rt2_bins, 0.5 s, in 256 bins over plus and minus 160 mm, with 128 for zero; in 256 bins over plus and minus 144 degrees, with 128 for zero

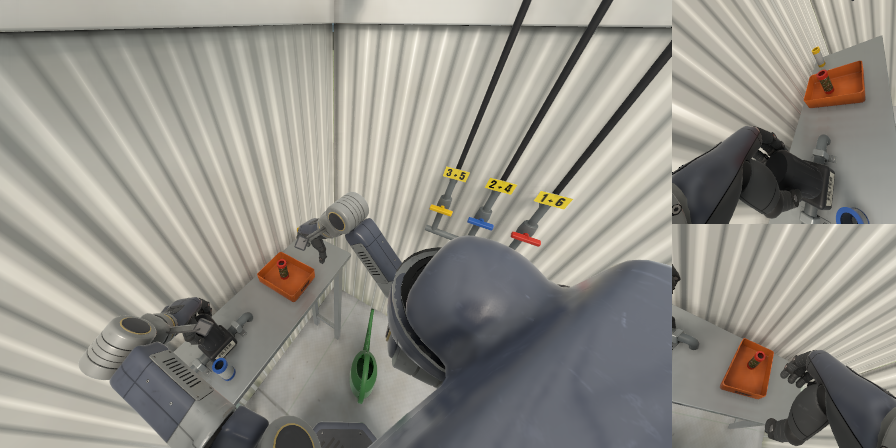R 440 -309 224, 0 0 -100, 100 -1 0, 60, tips 15 9 124, 21 84 125, 4 84 125, -13 84 122, -28 87 109. L 503 13 142, 0 1 -100, -83 56 0, 48, tips 16 -16 124, 21 -79 126, 4 -78 126, -13 -71 122, -28 -74 109. Base. Camera 92 -60 722, 53 -52 -68, -70 -71 0

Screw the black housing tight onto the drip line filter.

0 128 128 128 128 128 128 95 128 128 128 128 128 128 128 128 128 128 128 128 128 128 128 128 129 127 128 128 80 167 127 128 128 128 128 128 128 128 128 128 128 128 128 128 128 128 128 128
